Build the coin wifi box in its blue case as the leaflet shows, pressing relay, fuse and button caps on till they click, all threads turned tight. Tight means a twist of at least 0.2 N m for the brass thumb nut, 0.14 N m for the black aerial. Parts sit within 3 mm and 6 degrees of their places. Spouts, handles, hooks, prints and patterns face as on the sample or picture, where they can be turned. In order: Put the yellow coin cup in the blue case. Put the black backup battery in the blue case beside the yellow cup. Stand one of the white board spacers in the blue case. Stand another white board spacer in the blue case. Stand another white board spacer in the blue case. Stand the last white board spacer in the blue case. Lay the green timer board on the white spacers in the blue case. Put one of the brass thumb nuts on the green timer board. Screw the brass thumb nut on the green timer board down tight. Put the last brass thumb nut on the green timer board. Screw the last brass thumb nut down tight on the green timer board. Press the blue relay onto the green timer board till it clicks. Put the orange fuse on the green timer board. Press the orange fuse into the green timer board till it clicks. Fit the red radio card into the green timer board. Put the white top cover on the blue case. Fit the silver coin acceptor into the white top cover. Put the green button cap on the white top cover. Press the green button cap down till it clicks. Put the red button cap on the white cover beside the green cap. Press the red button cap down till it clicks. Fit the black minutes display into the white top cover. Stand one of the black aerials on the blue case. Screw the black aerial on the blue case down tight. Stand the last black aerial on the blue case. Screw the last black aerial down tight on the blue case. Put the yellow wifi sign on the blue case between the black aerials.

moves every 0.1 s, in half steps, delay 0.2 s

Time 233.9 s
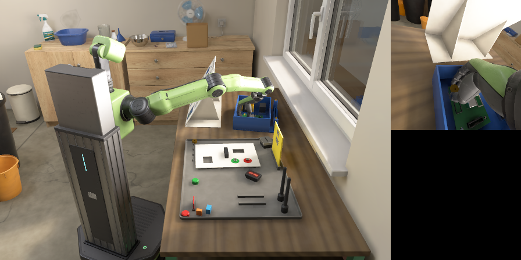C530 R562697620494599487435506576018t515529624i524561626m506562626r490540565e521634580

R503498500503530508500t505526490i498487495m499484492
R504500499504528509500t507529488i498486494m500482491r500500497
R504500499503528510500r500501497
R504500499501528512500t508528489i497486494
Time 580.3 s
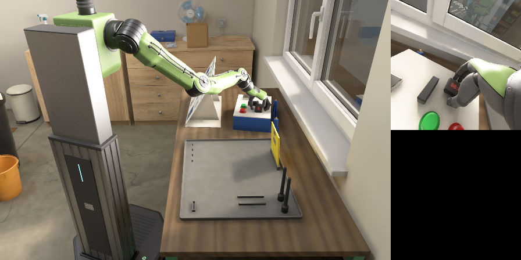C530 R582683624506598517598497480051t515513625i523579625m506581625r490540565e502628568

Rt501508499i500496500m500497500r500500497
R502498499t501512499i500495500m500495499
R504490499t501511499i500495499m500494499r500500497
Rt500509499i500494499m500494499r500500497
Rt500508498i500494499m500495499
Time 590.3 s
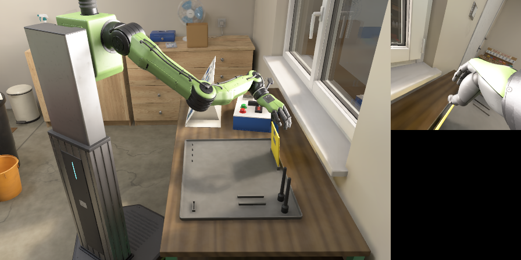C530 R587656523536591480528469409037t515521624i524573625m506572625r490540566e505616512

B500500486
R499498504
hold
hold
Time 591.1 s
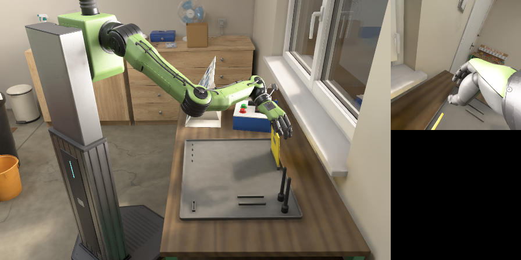C530 R584656509535591478521469407037t515521624i524573625m506572625r490540566e501616501

R483496457494516485500
R480496447492518481500
R476496439491520476500
R473498437491522473500
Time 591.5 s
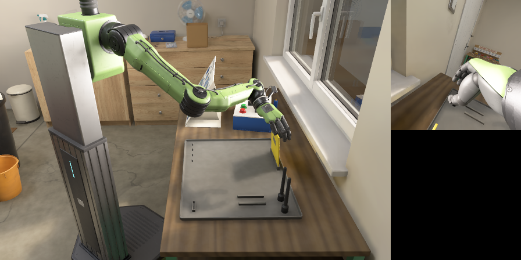C530 R582656502540587472511465407037t515521624i524573625m506572625r490540566e500615498

R474498435492522471500
R474502435492520471500
R471510435495520471500
R470524437499520469500
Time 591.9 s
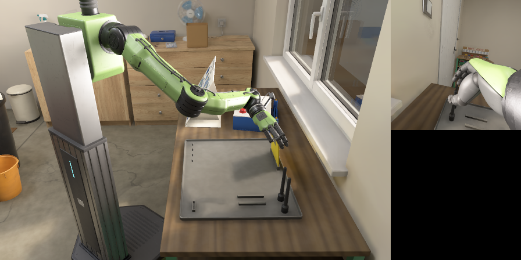C530 R577655489551576460489459409037t515521624i524573625m506572625r490540566e498612491

R470552450508520476500
R474578465516518485500
R485592486522510494500
R494596501523502502500
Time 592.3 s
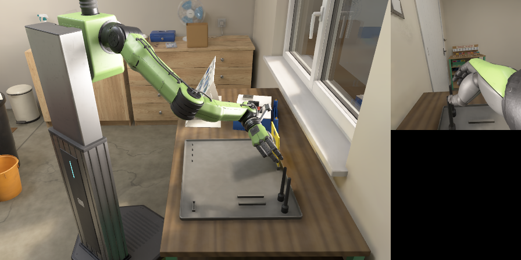C530 R571662476558567453469465412037t515521624i524573625m506572625r490540566e494612487

R498590503521496506500
R500578500518496506500
R501558498515496504500
R503544500510498503500
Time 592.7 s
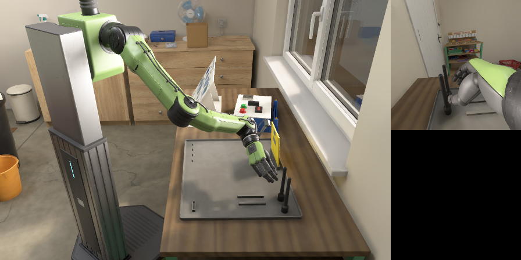C530 R570682476557574463468479408037t515521624i524573625m506572625r490540566e490621491

R502524501
R499508502502500501500
R500500500
hold
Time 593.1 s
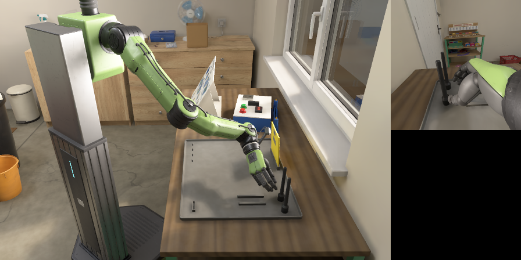C530 R570690476556577469469484406037t515521624i524573625m506572625r490540566e489625495

hold
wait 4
R508512499504498501500
R518526496509498502500
R519532494512498501500
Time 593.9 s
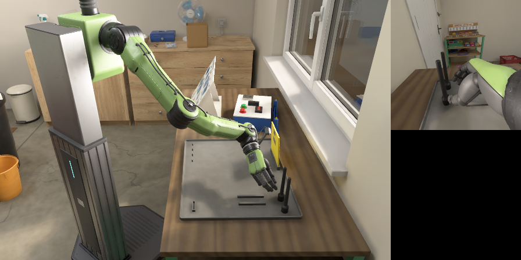C530 R570690476556577469469484406037t515521624i524573625m506572625r490540566e489625495

R518530496510498500500
R516526495509498502500
R514522495509498502500
R512518497507498500500
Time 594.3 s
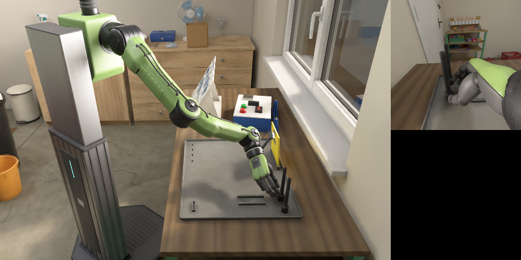C530 R574696475556579475471490405037t515521624i524573625m506572625r490540566e491626499

R511516498506498502500
R508512499506500502500
R506510499504500501500
R504508498503500502500
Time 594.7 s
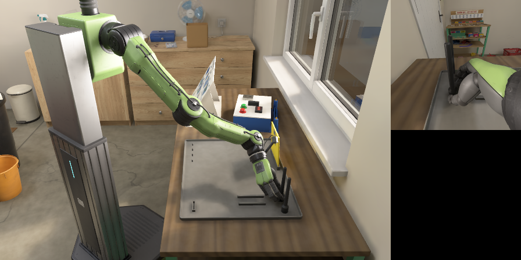C530 R577700474555581480472495404037t515521624i524573625m506572625r490540566e494627504

R504506498503500502500t500503500i500497500m500496500
Rt500504500i500496500
Rm500495500
R500500500t500503500i500496500m500495500
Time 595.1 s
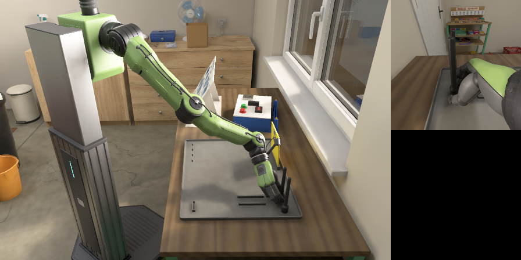C530 R578702474554582482472498404036t515521624i524573625m506572625r490540566e496627508

Rt500503500i500496500m500495500
Rt500503500m500495500
Rt500503500i500496500m500495500
Rt500503500i500496500m501500500
